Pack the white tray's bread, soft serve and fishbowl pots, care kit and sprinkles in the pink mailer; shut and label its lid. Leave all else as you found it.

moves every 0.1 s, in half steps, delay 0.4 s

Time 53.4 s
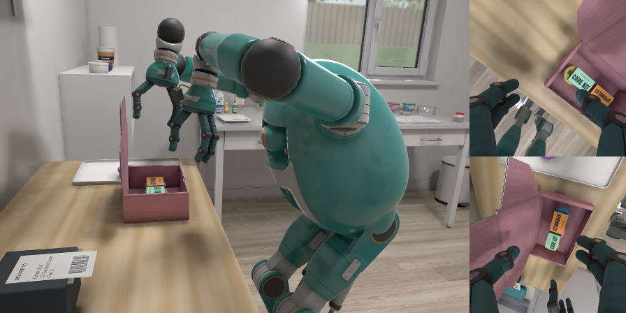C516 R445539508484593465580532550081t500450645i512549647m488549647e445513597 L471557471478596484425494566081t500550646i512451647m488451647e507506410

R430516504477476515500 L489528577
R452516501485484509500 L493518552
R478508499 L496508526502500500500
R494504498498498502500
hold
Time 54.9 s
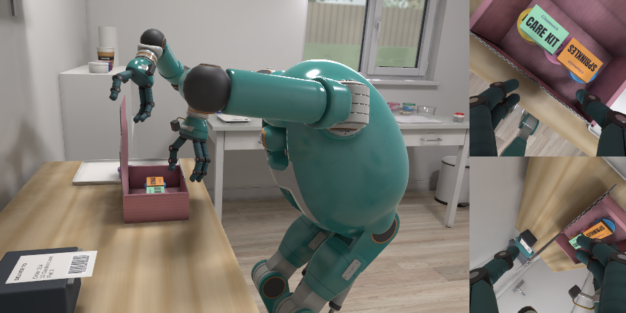C516 R428540506485572432549565558082t500450645i512549647m488549647e449527614 L465580501478596485428494569081t500550646i512451647m488451647e486518436

R505498490505470524500
R507500490502470526500 L500498500500502500500
R508500495502470526500
R510502499500470530500 L500500500t500500499
R512504501498472532500i500499500
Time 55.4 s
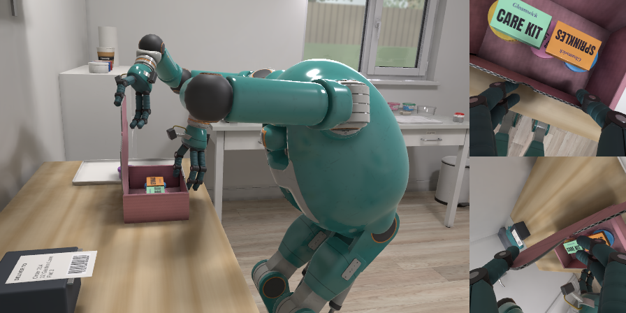C516 R429542503488572432521569569082t500450645i512549647m488549647e448529611 L465584502477597492445494584082t500550646i512451647m488451647e486521433

R510506503500472534500
R508508502504472536500
R508510502510472537500
R510512501516472533500 Li500499500
R508514498524476526500
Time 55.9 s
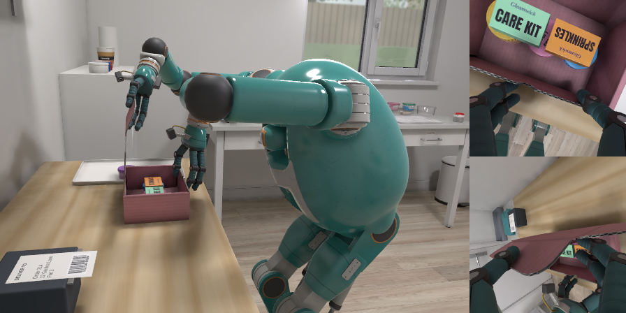C516 R432543502488569428483570570082t500450645i512549647m488549647e449531613 L465584502476597492445494583083t500551645i512451647m488451647e486521433

R508516495533480520500i500502500 Lt500498500
R506516492537488510500i500504500
R504516492534494504500 Lt500498501
R502512496522498501500i500505500
hold
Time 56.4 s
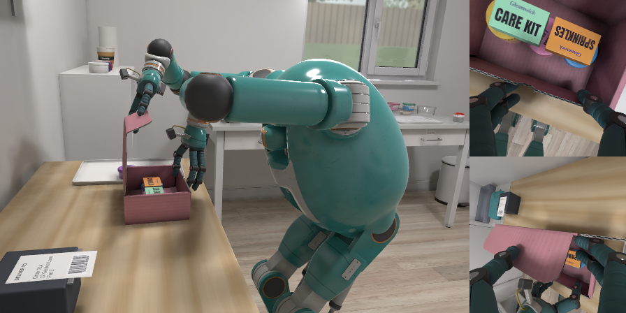C516 R435546503485577438453550573080t500450645i512546647m488549647e447529609 L465584502477597491445494583083t500551645i512451647m488451647e486521433

R498506500504500500500i500504500
Ri500504500
R498506500504500500500t500496501i500508500m500504500 Lt500503500i500495500m500495500
R496504502516498495500t500493501i500512500m500506500 L502500500t500506500i500493500m500494500
R494504504529496490500t500492500i500513499 L502498500t500507500i500492500
